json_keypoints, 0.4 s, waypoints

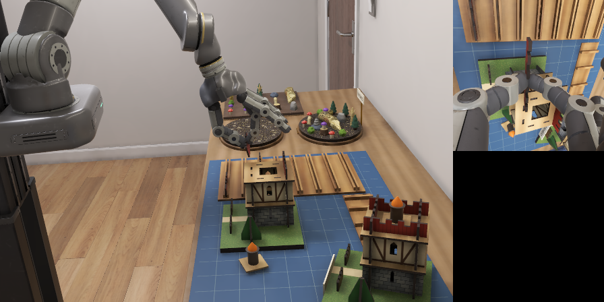R 509 -11 185, 33 -5 -94, 93 -14 33, 0, tips 0 -12 175, 30 98 175, 0 7 176, -30 101 174. Base. Camera 357 -1173 624, 8 92 -37, 99 -12 -8
{"arm": {"points": [469.4, -4.6, 298.3, 499.7, -9.1, 181.8, 518.4, -11.9, 188.5], "thumb": [0.0, -11.6, 174.6], "index": [30.3, 97.6, 175.0], "middle": [0.0, 7.1, 176.4], "ring": [-30.3, 101.1, 173.7]}, "base": [0.0, 0.0, 0.000]}

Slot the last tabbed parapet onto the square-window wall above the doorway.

{"arm": {"points": [452.2, -87.1, 300.8, 492.5, -93.9, 187.6, 510.4, -96.8, 195.9], "thumb": [0.0, 6.6, 165.5], "index": [30.3, 94.0, 175.9], "middle": [0.0, -20.9, 160.3], "ring": [-30.3, 96.4, 175.6]}}
